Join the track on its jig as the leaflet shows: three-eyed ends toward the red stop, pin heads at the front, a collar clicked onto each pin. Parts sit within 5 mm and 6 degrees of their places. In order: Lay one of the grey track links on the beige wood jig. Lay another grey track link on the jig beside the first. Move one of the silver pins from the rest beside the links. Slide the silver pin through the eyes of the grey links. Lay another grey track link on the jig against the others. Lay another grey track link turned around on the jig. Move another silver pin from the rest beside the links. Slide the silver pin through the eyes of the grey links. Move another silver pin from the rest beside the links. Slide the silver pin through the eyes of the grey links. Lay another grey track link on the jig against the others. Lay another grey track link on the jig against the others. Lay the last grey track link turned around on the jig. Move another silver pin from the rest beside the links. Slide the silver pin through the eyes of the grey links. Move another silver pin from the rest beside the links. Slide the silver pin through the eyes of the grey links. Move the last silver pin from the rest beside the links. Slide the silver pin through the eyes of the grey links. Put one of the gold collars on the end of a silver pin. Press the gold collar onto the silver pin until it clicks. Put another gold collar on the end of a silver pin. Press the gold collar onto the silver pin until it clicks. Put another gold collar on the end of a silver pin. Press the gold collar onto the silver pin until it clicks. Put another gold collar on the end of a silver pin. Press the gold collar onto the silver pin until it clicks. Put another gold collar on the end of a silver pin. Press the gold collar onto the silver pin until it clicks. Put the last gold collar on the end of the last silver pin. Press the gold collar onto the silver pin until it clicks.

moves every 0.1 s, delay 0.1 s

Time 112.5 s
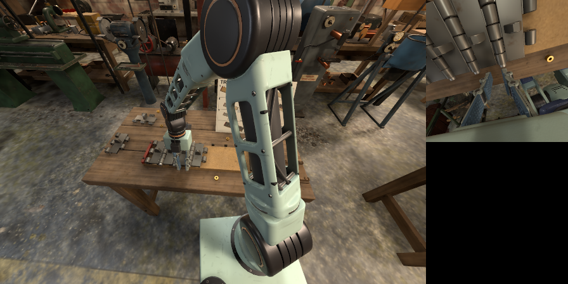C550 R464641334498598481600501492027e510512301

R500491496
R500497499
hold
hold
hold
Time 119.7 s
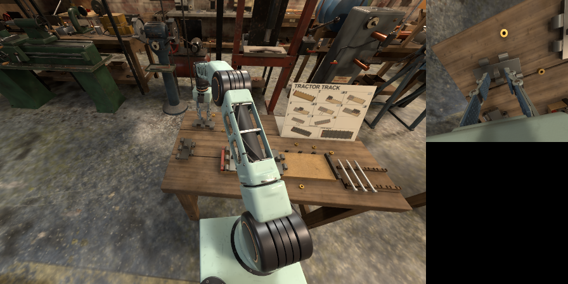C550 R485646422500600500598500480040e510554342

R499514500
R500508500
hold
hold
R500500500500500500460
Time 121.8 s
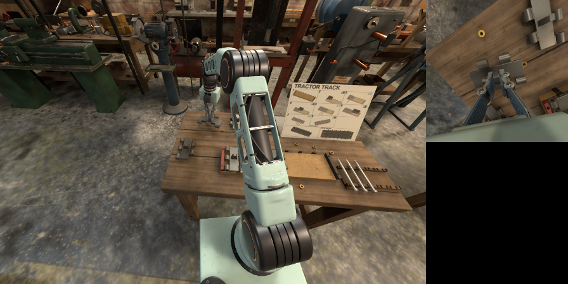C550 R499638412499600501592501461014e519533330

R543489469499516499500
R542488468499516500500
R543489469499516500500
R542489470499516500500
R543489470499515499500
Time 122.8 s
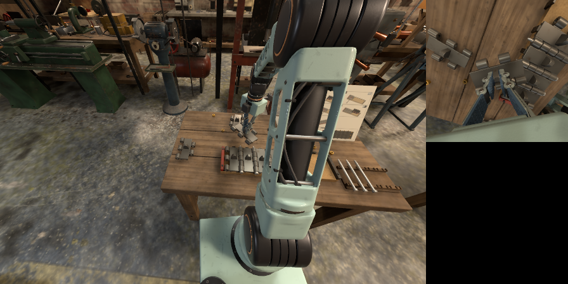C550 R547630378500600500552500415014e534511304

R543489469500516500500
R542490469499516500500
R542490469499516500500
R542490470500516500500
R542490470500515500500
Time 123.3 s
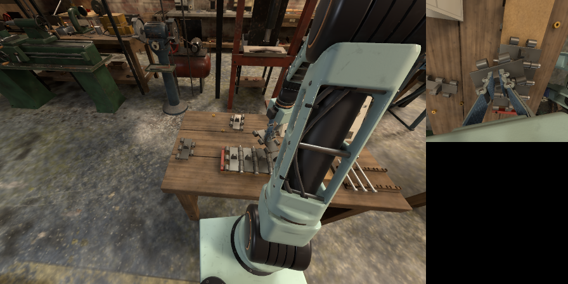C550 R570626361499600500524501403014e539507294

R543491469499516499500
R541495470499516499500
R536508474500513500500
R529521479500510500500
R517525487499507499500e514507511
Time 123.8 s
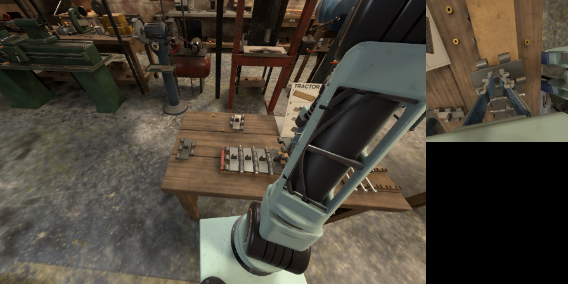C550 R592627345499600501496501400014e545507293

R506519496
R501509499
hold
hold
hold
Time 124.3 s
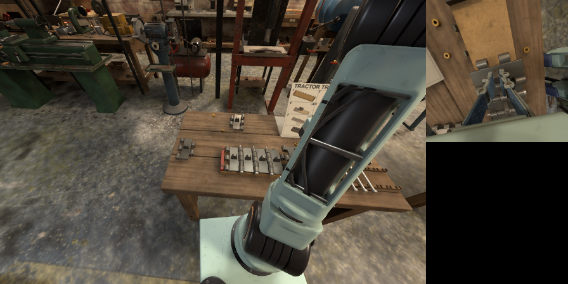C550 R596635343500600500492500400014e547509296

R498503501
R497510502
R498512501500501500500
R499511500
R500510499
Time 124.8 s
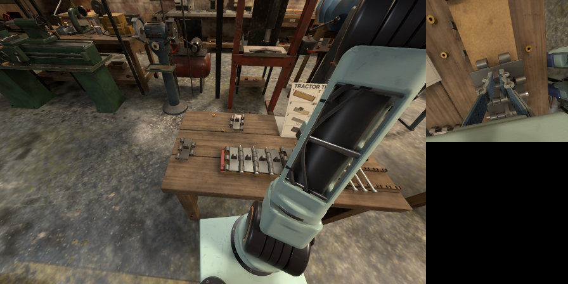C550 R595640343500600500491500400014e549510299

R499509499
R499504500
hold
R500497500
hold
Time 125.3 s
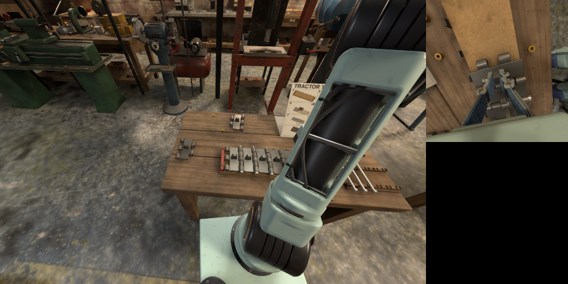C550 R595645343500600500491500400014e550512301

R500500500501500500516
hold
hold
hold
R500498499499500500510
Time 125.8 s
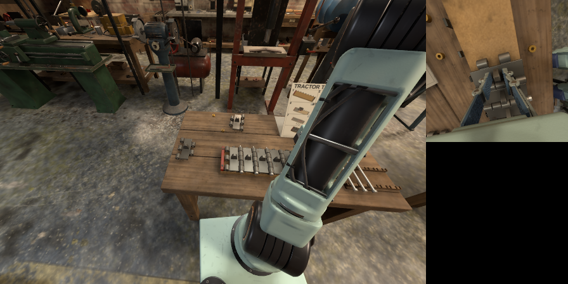C550 R595645344501600501491501400030e550511301

R499486499
R496474501
R483470503500499500500
R469474506
R458485508
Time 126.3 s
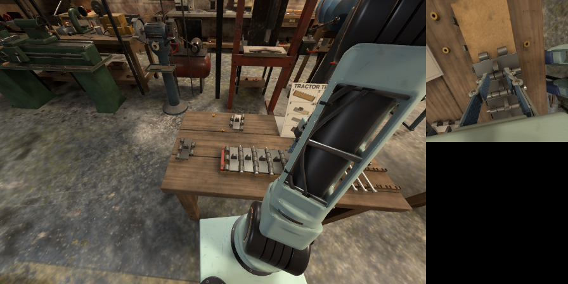C550 R587632345501600501492501400040e543507293

R452496509500499500500
R450502510
R450502511
R450502510499499501500
R450502510
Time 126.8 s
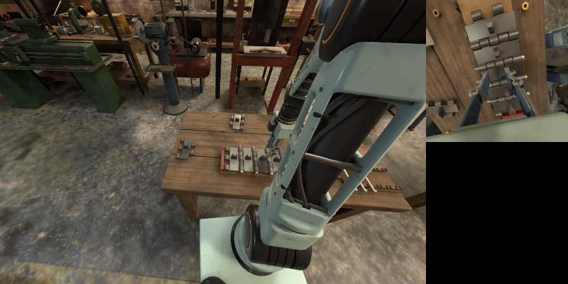C550 R560632350501600500493500400040e535504289

R450503510500499501500
R449502510
R451502509500499500500
R450502510
R450502510500499501500
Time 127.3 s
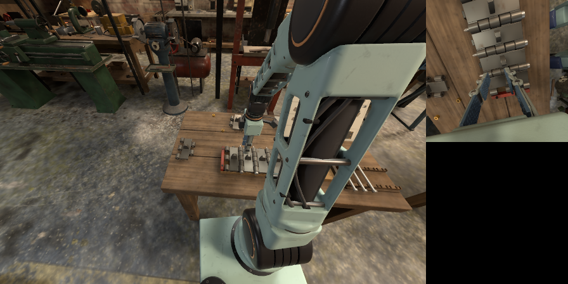C550 R532633356502600500495500400040e527505291

R450503510
R451502510501499501500
R450502510
R450502510500499501500
R450503510500499501500
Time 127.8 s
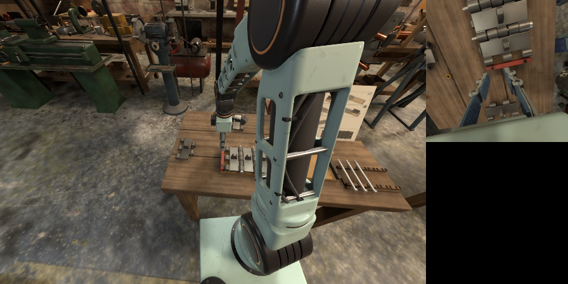C550 R504635362501600500497500400040e519508296

R450503511500499501500
R450502510
R450502510501499501500
R451502510501498500500
R453504510
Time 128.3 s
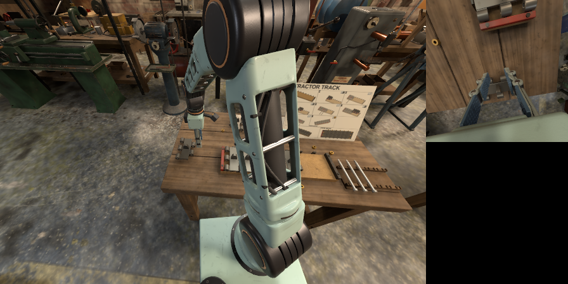C550 R476636367501600500499500400040e507514304

R456506509500499501500
R467508506
R479509504
R490506502
hold
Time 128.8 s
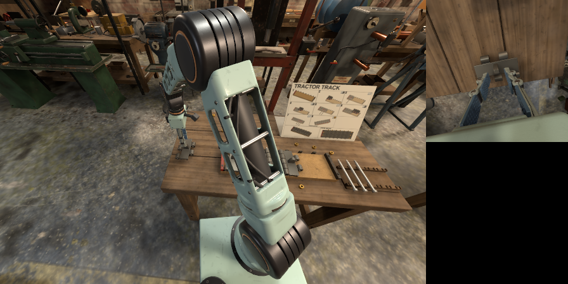C550 R461640370501600500500500400040e498520309

hold
hold
R502509501500503500500
R504518501500505500500
R503520501500504500500
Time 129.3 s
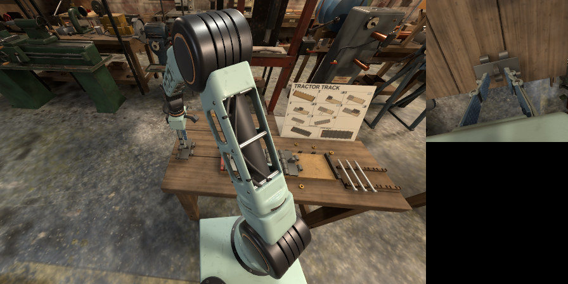C550 R461644370500600500496500400040e498522310

R502516500500503500500
R501514500e500505507
R500512500
R500508500
hold
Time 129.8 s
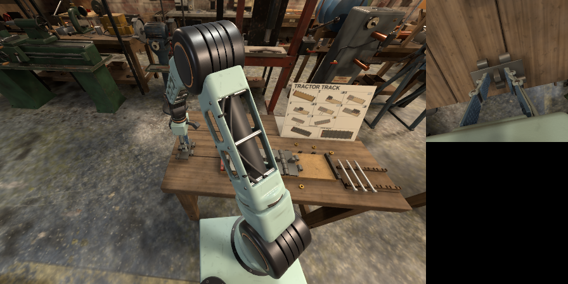C550 R462651370500600500493500400040e496524313

hold
R500499500500500500460
hold
hold
hold
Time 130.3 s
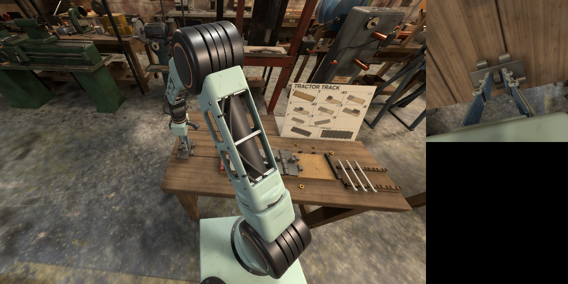C550 R462651370500600500493500400015e496524313

hold
hold
hold
hold
R500485501
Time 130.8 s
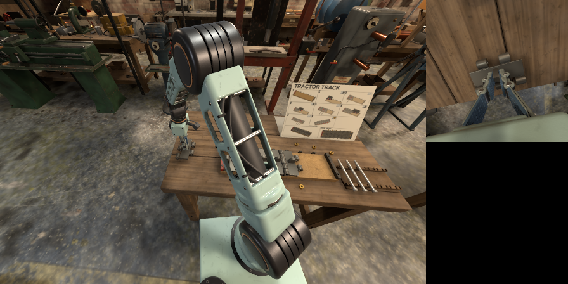C550 R462651370500600500493500400014e496524313

R501469500
R506453500
R514446497
R527452496
R539465493
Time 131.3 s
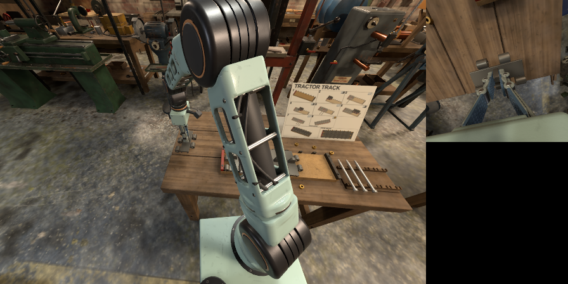C550 R469629369500600500493500400014e505514303

R548480491
R551490490500500500500
R552495490
R554495490
R553495490
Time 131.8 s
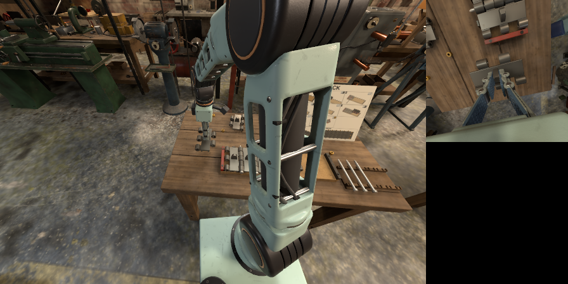C550 R497625364500600500493500400014e518507293

R553495490
R552496490
R552496490
R553496489500501500500
R552495490500501500500
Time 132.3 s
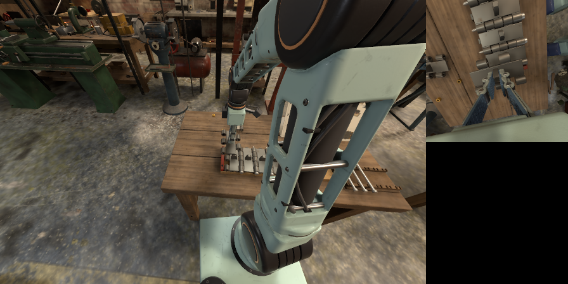C550 R526624358499600500493500400014e527503286

R552496490
R553496490
R553496490
R552495491
R553496491
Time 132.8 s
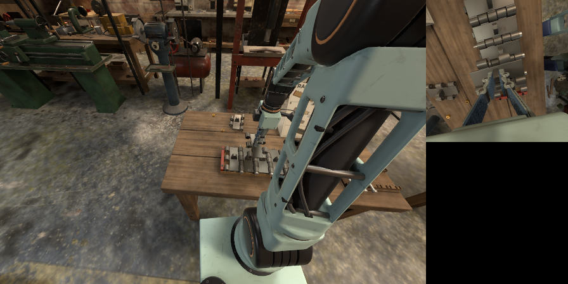C550 R556623353500600500493500400014e533503284

R552496490
R552496489
R552495490
R554496491
R554497490
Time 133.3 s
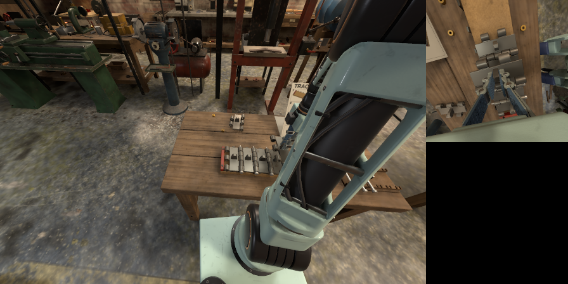C550 R585622347500600500493500400014e540505289

R552498490500501500500
R551501490
R544513492
R534524493
R519525496
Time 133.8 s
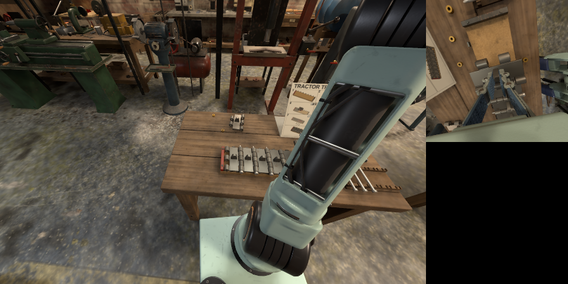C550 R610629342499600500492500400014e551511299

R507521498
R500510500
hold
hold
hold
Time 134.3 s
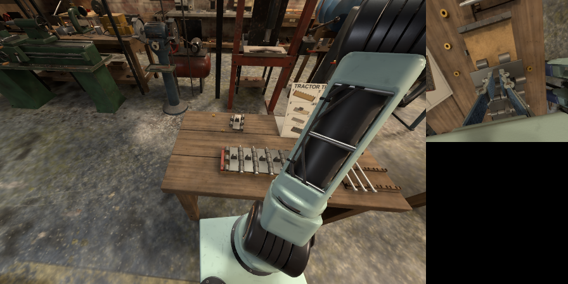C550 R613636342500600500492500400014e554514303

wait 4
R499497500
hold
hold
hold
R500503498500500499500
R500509498
R499512498
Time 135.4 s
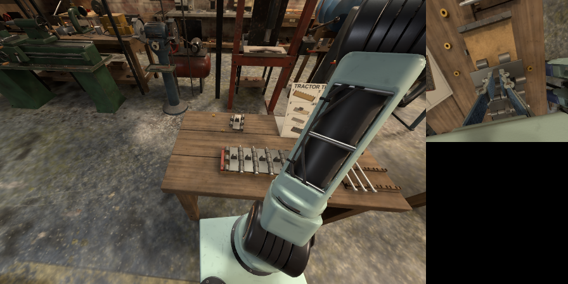C550 R612637342501600500492500400014e554514303

R500510499
R500509499
R500508499
R499504500
R499499500
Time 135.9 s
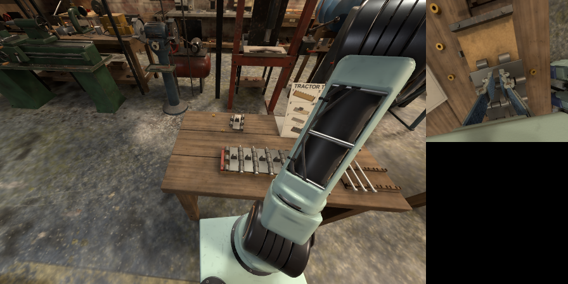C550 R612644341501600500492500400014e556516306

hold
hold
R500500500500500500516
hold
hold
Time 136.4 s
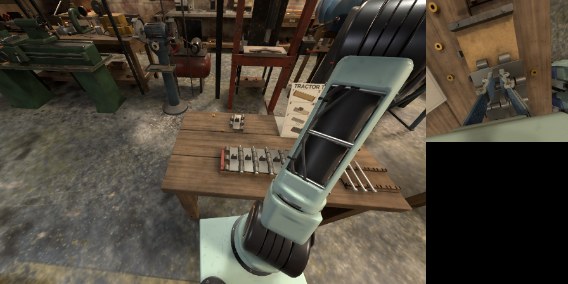C550 R612644342501600500492500400021e557516306

hold
R499498499500501500510
R497486502
R493474507
R482477520500501500500
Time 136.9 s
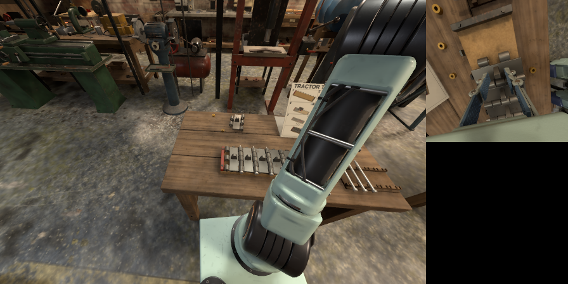C550 R611639343501600500491500400040e554514304

R470487533
R464494540500502500500
R463497541500502500500
R463498540500502500500
R463499540500502500500
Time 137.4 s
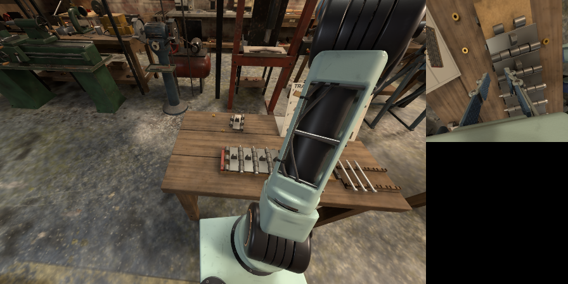C550 R592634364501600500487500401040e544515309

R464499540500502501500
R464498540500502501500
R463498540501502500500
R462498541501502500500
R463498541500503501500
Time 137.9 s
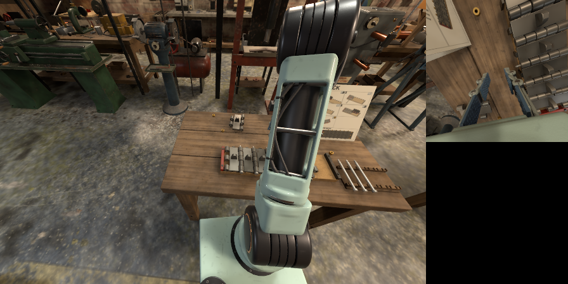C550 R571633386501600500483500401040e535521319

R464499540
R464499540501502500500
R463498541501502500500
R463498541501502500500
R463499541501502500500
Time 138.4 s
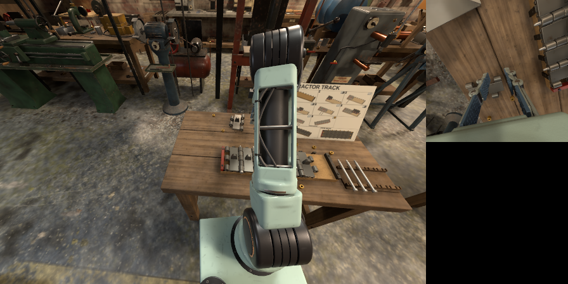C550 R551632409501600499479499402040e527532330

R464504539501502501500
R469511534501502501500
R480517523
R490519512
R497512504
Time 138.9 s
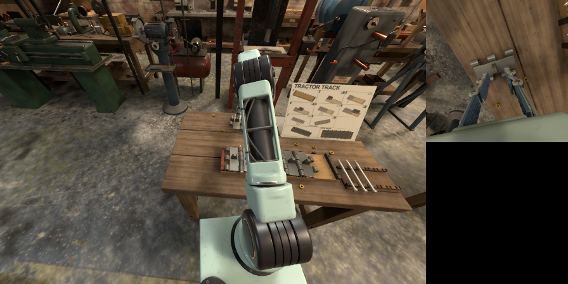C550 R537639424500600499476499403040e524547340

hold
hold
hold
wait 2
R501500501
hold
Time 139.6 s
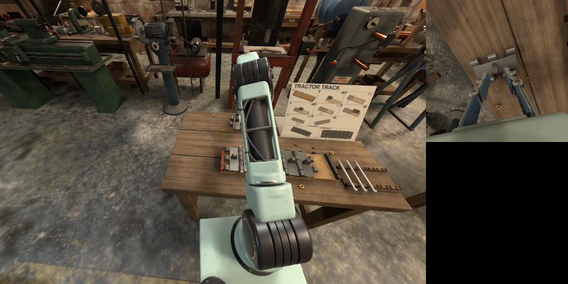C550 R537639424500600500476500403040e524547340

hold
hold
R502509500500498500500
R504518501500496500500
R504521501
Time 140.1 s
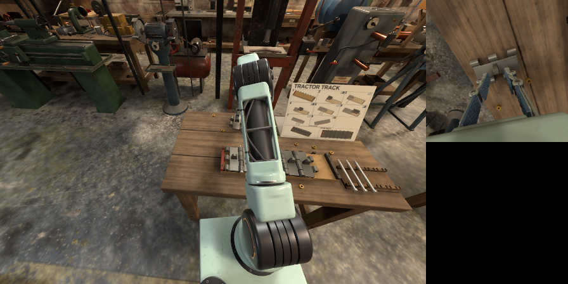C550 R538643425500600500479500402040e524549341

R502517501500498500500
R500515500
R500513500
R499507500
R500502500
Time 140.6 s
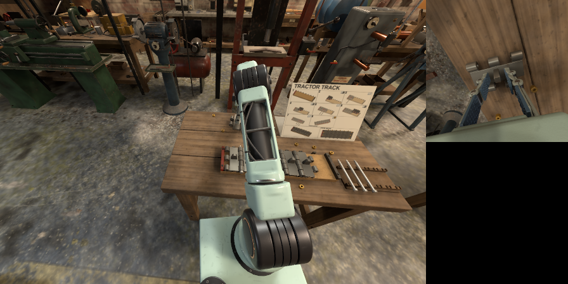C550 R538651425500600500481500402040e525552343

hold
R500500500500500500460
hold
hold
hold
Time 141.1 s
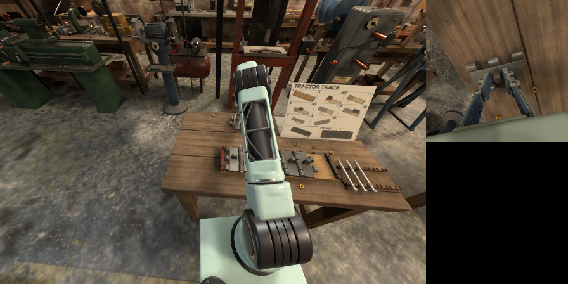C550 R538651425500600500481500402019e524552343

hold
hold
hold
hold
hold
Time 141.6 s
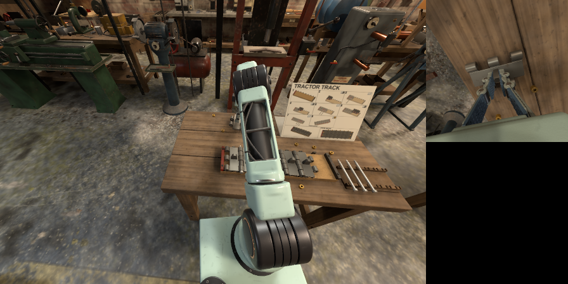C550 R538651425500600500481500402014e524552343

hold
R503489497500496500500
R507479494500492500500
R513477490501487500500
R517482485500484500500
R519488483500482500500
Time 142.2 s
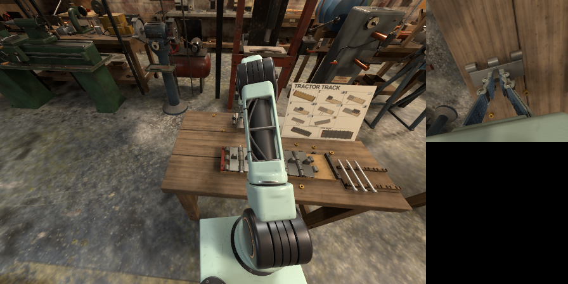C550 R544645420500600500499500400014e527544339

R518489482500481500500
R518491482500482500500
R518492483499482500500
R518492483499482500500
R518491483500482500500
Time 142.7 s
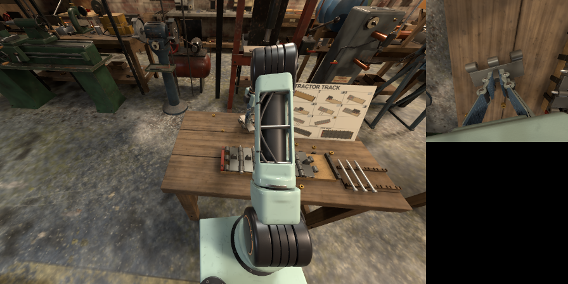C550 R554642410500600500535500406014e533536333

R518491483500482500500
R519491483500482500500
R518492483500482500500
R519492482500481500500
R518492482499482500500
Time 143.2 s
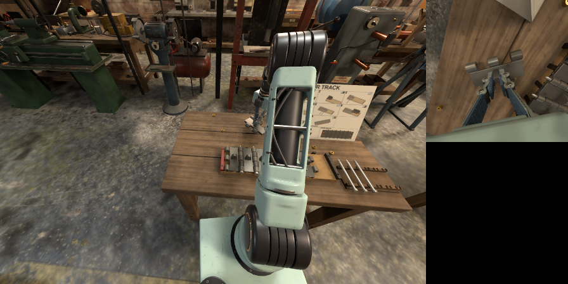C550 R564639401500600500566500425014e540529327

R518492482499482500500e515490488
R518491483500482500500
R518491483500482500500
R518492483500482500500
R518492483500481500500
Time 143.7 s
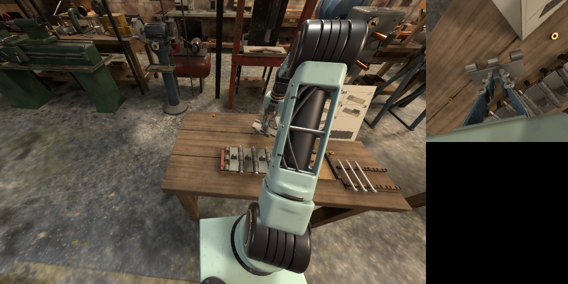C550 R574636392500600500588500452014e547524320

R519492483500481500500
R518492482500482500500
R518492483500482500500
R518492483500482500500
R518491483500482500500
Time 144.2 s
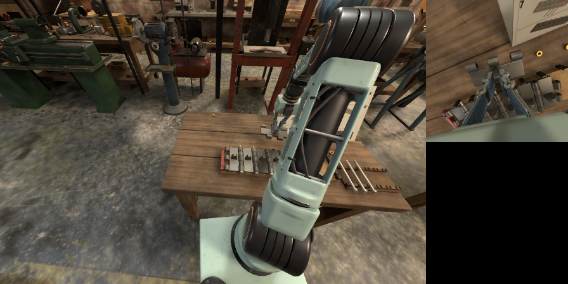C550 R584634383500600500599500487014e553520313

R518492483500482500500
R518492483500481500500
R519492482500481500500
R518492482500482500500
R518492483500482500500
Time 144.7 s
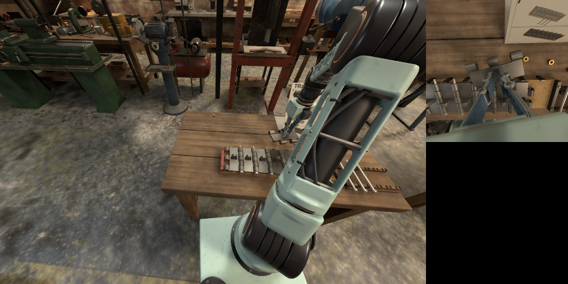C550 R595631373500600500597500522014e558517306

R518492483500481500500
R518492483500482500500
R518492483500482500500
R518492483500481500500
R518491483500482500500
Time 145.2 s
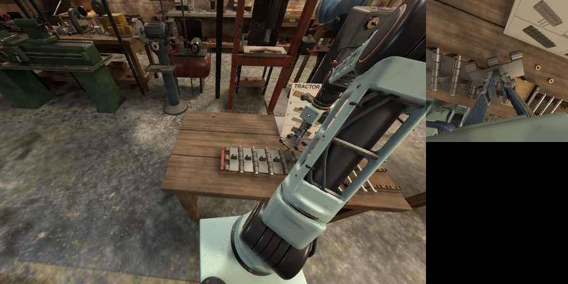C550 R605628364500600500583500556014e563515299

R518491483500482500500
R518492483500482500500
R518493483500482500500
R518492483500481500500
R518492483500482500500
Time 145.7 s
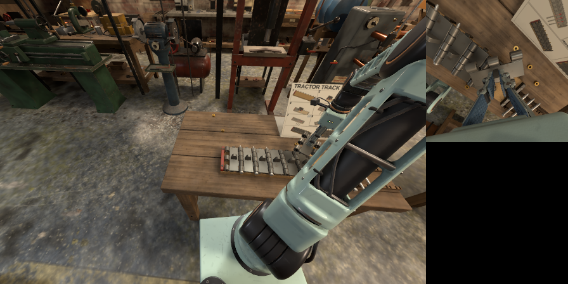C550 R615626354500600500558500582014e567514294

R518492483500482500500
R518493483500481500500
R518496483501481499500
R517500483501482500500
R517509483500483500500
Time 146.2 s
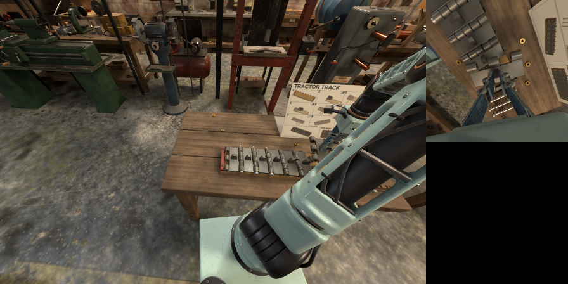C550 R625625345500600500525500597014e571514288

R516517485500484500500
R510521490500490500500
R504519495500495500500
R500510499
R500501500
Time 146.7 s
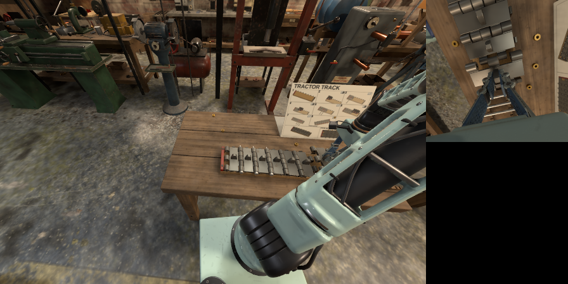C550 R630636340500600500508500600014e578518288

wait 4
R499496499
hold
hold
R499497500
hold
R499498500
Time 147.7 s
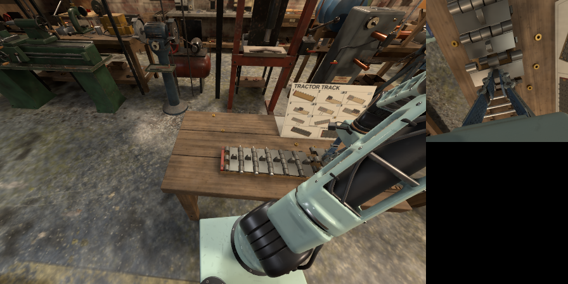C550 R630635340500600500508500600014e577518288

R499503499500499500500
R498509498500499501500
R499512498
R500512499
R499511499
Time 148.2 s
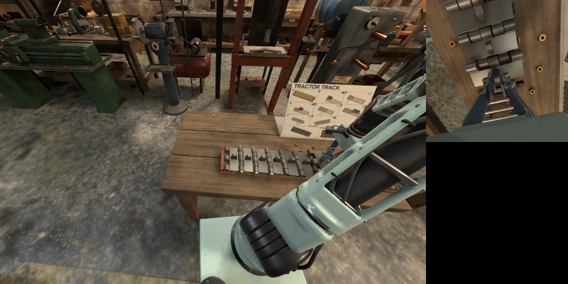C550 R629642340499600500508500600014e580520289

R499509500
R499504500
hold
hold
R500501500500500501516
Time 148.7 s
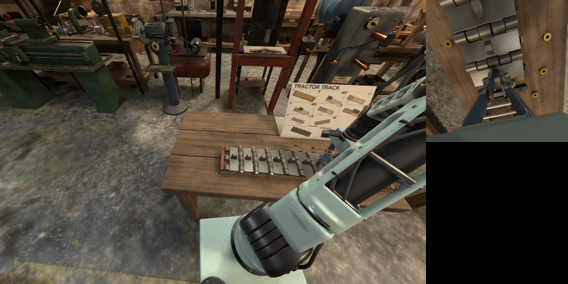C550 R629645340499600500508500600014e581521290

hold
hold
hold
hold
hold
R501493500500501500494
